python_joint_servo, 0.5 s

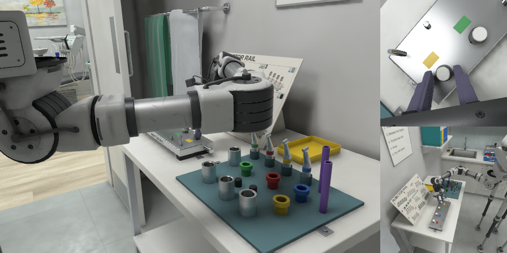R joints 37 91 -86 94 -65 89 -79, 710 153 51, -29 28 -91, 70 72 0, 31. Torso joints 610. Base. Camera 155 -544 370, 57 76 -32, 79 -61 -5
arm.servo_j([0.650, 1.590, -1.507, 1.635, -1.136, 1.557, -1.376])
arm.gripper.move(0.031)
torso.move(0.610)
base.move(0.000, 0.000, 0.000)

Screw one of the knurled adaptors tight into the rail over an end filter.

arm.servo_j([0.716, 1.677, -1.471, 1.686, -1.119, 1.593, -1.374])
arm.gripper.move(0.049)
